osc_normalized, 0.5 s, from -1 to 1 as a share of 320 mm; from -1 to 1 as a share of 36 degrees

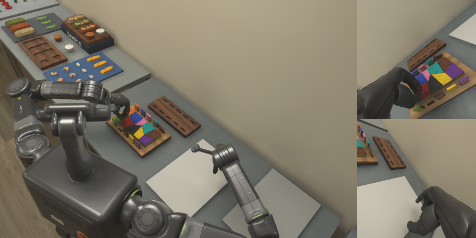R 391 -297 113, 0 1 -100, 98 18 0, 34, tips 15 13 124, 15 81 126, 6 43 74, -10 40 66, -22 39 60. L 410 168 120, 1 0 -100, -95 31 -1, 2, tips 15 -37 124, 24 -54 125, 6 -53 126, -10 -42 56, -22 -42 51. Base. Camera -226 -393 986, 63 28 -73, 47 -88 6

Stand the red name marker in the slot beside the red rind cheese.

[0.000, 0.000, 0.000, 0.000, 0.000, 0.000, 0.29, 0.000, 0.000, 0.000, 0.000, 0.000, 0.000, 0.000, 0.000, 0.000, 0.000, 0.000, 0.000, 0.000, 0.000, 0.000, -0.033, 0.027, -0.107, 0.000, 0.000, 0.000, 1.00, 0.000, 0.000, 0.000, 0.000, 0.000, 0.000, 0.000, 0.000, 0.000, 0.000, 0.000, 0.000, 0.000, 0.000, 0.000, 0.000, 0.000, 0.000]
